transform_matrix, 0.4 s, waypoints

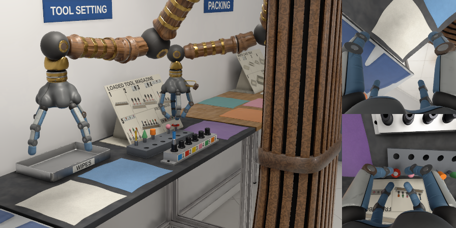R 561 -261 119, 0 0 -100, 73 69 0, 50, tips 0 -35 179, 35 0 179, 0 35 179, -35 0 179. L 438 568 231, 0 0 -100, 0 -100 0, 195, tips 0 110 179, 110 0 179, 0 -110 179, -110 0 179. Base. Camera -584 1523 648, 53 -81 -24, -84 -55 0
right matrix: -0.688 0.725 0.000 0.561 0.725 0.688 0.003 -0.261 0.002 0.002 -1.000 0.119; gripper: 0.050; thumb: 0.000 -0.035 0.179; index: 0.035 0.000 0.179; middle: 0.000 0.035 0.179; ring: -0.035 0.000 0.179
left matrix: 1.000 0.000 -0.002 0.438 0.000 -1.000 -0.001 0.568 -0.002 0.001 -1.000 0.231; gripper: 0.195; thumb: 0.000 0.110 0.179; index: 0.110 0.000 0.179; middle: 0.000 -0.110 0.179; ring: -0.110 0.000 0.179
base: 0.000 0.000 0.000

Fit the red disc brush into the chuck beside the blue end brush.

right matrix: -0.688 0.725 0.002 0.569 0.725 0.688 0.002 -0.274 0.000 0.002 -1.000 0.089
